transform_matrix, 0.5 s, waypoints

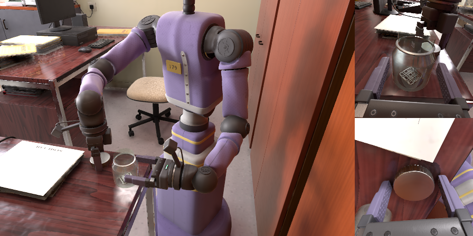R 428 -30 16, 0 0 -100, -64 -77 0, 68. L 414 109 45, 45 -89 1, -89 -45 0, 68. Camera 724 496 474, -67 -55 -50, -63 77 1
right matrix: 0.772 -0.635 0.000 0.428 -0.635 -0.772 -0.002 -0.030 0.001 0.002 -1.000 0.016; gripper: 0.068
left matrix: -0.006 -0.892 0.452 0.414 0.004 -0.452 -0.892 0.109 1.000 -0.004 0.007 0.045; gripper: 0.068

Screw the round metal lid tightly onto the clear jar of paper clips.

right matrix: 0.772 -0.636 0.003 0.428 -0.636 -0.772 0.002 -0.030 0.001 -0.003 -1.000 0.016; gripper: 0.045
left matrix: 0.000 -0.892 0.452 0.414 -0.001 -0.452 -0.892 0.109 1.000 0.000 -0.001 0.045
